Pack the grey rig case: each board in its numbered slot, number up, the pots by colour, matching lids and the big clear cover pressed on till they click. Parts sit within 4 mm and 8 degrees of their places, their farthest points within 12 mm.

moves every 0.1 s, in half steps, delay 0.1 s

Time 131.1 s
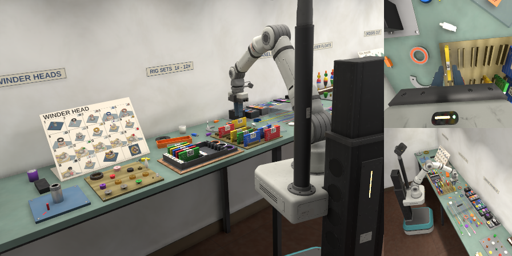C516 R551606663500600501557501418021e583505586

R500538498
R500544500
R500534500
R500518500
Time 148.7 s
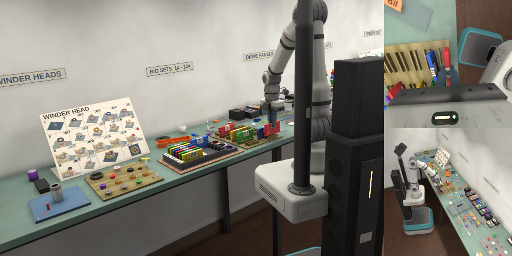C516 R584606612500600501556501417009e602487542

R419462477
R401488474
R396498471
R394502470500498502500
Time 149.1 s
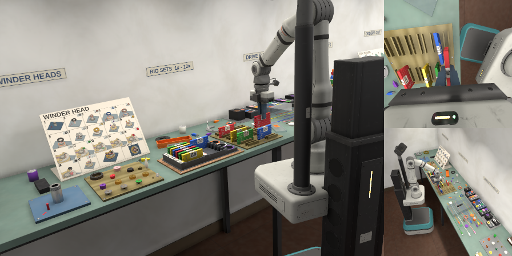C516 R569596608500600501556501417009e603487536

R393502472
R393500472
R394502470
R394502470
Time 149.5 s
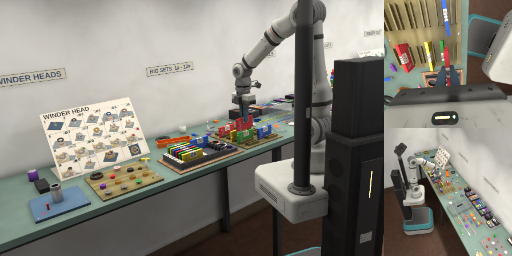C516 R546595601500600501557501418009e598487541

R393502472
R393502472
R394502470
R394502470
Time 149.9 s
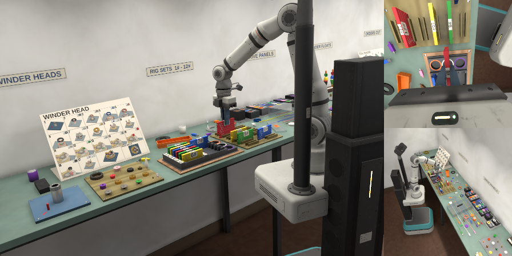C516 R523595595500600501557501418009e588489546

R395506473
R411524477
R434540484
R465542492
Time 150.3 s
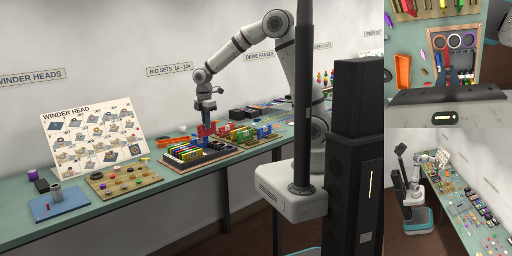C516 R502597589500600501557501418009e574493549

R489534496
R500518500
hold
R500500500
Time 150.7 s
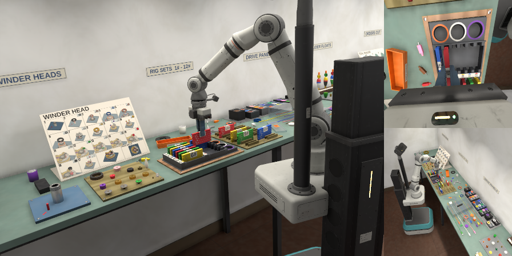C516 R498604587499600501557501418009e568495551

hold
R500502500
R500510500
R500520500
R500530500
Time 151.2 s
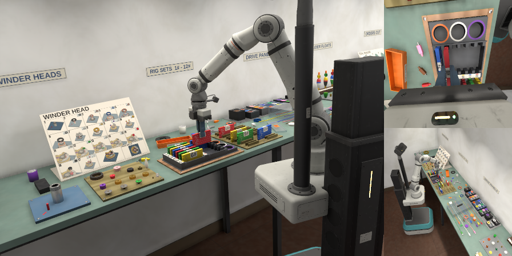C516 R498606588499600501557501418009e568496552

R500534500
R500530500
R502524500500500500510
R502512500500500500505
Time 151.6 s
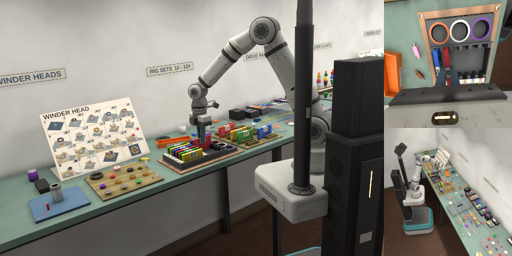C516 R497613588499600500557501418009e565497553

R500504500
hold
hold
hold
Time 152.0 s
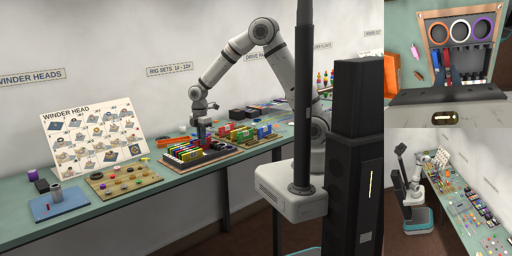C516 R498614588499600500557501418014e564498554

hold
hold
R500480500
R506460501
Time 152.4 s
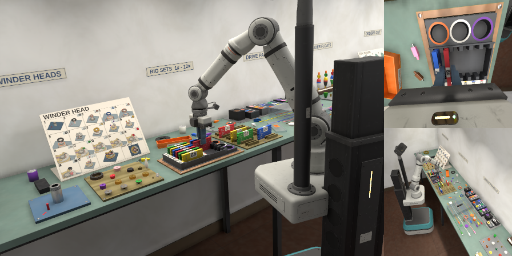C516 R498613588499600500557501418014e564498554

R531450510
R561454521
R584472532
R597492536500500500507
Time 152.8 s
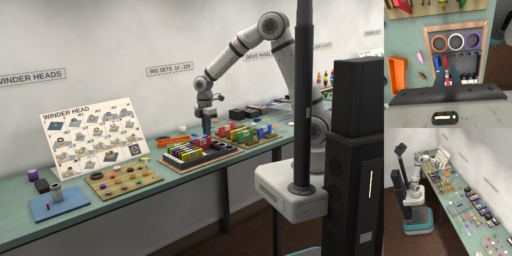C516 R506604591499600501557501418014e572494551

R601504537
R601506537
R601506537
R599506537
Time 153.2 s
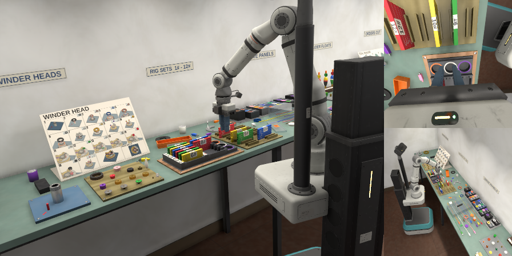C516 R528604599498600500557501418021e584490550

R593504535
R582504531
R561502523
R538502513
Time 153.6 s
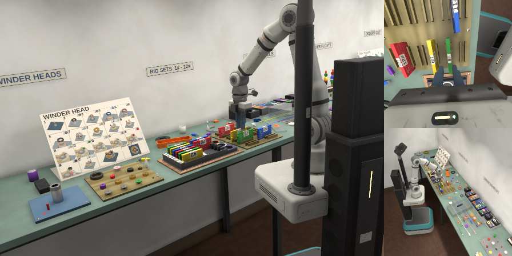C516 R547605606499600500557501418021e592489548

R517500507
hold
hold
hold
R500510500
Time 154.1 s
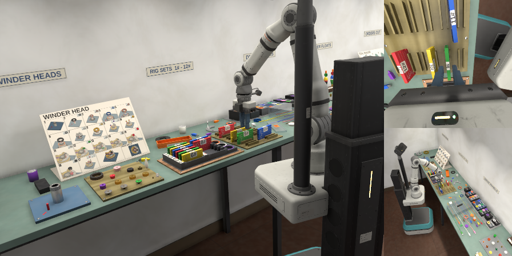C516 R550605607499600501557501418021e594488548

R500520500
R500532500
R500538500
R500532500
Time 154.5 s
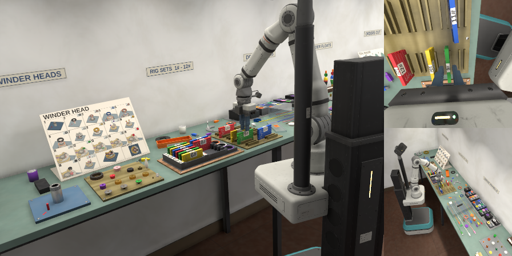C516 R550609607499600501557501418021e592489550

R500518500
R500508500
hold
hold
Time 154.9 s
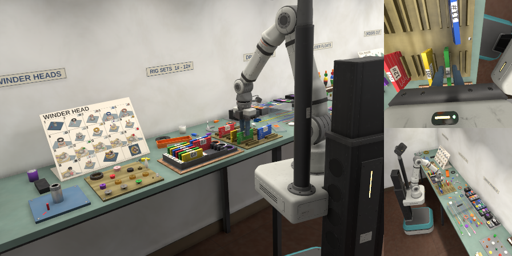C516 R550614608499600501557501418021e590490553

R500498500500500500479
hold
hold
hold
hold
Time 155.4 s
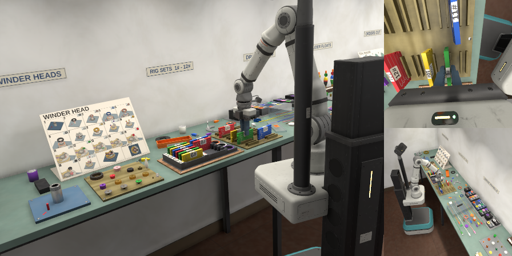C516 R550614608499600501557501418010e590490553

hold
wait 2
R500480500
R500456500
R496428497
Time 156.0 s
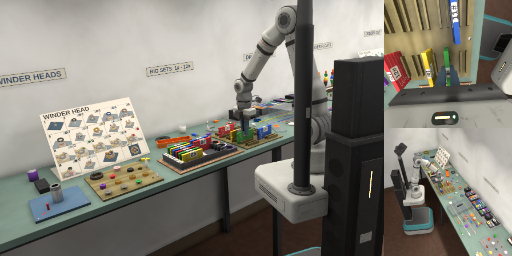C516 R550613608499600501557501418009e590490552

R485412493
R455432478
R424464462
R405490454
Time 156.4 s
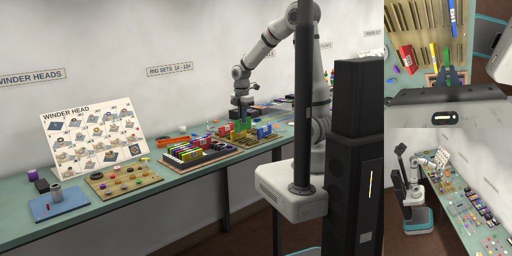C516 R546597605499600501557501418009e596488544

R401498451
R402500449
R401500451
R401502451
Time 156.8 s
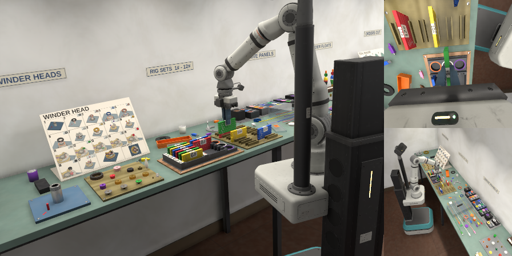C516 R525595595500600501557501418009e589489545

R403506452
R418522458
R436538470
R464542485
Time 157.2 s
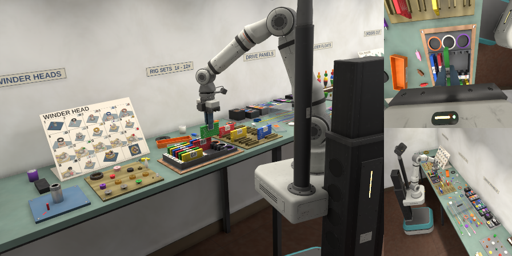C516 R506597585500600501557501418009e577491547

R487534494
R500518498
hold
hold
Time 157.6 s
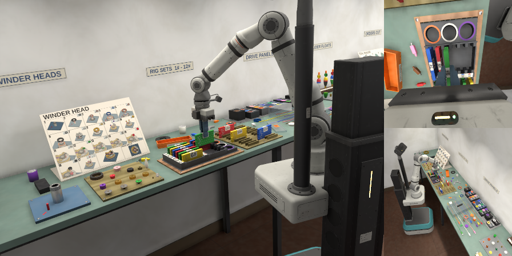C516 R501604582499600500557501418009e572494549

hold
R500510502
R500522502
R500530500
R502532500
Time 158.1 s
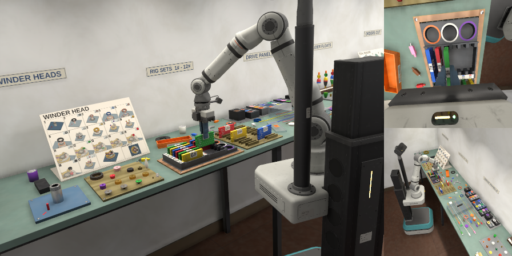C516 R501607583499600500557501418009e570494549

R500530500
R500524500500500500510
R500514498500500500505
hold
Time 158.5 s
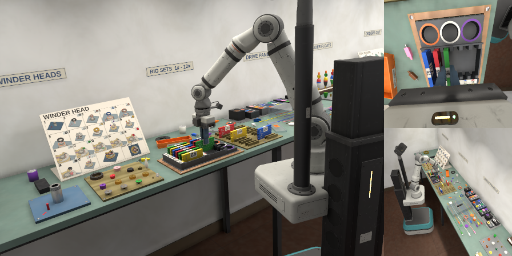C516 R501613583499600500557501418009e567496551

hold
hold
hold
R500480502
R503462505
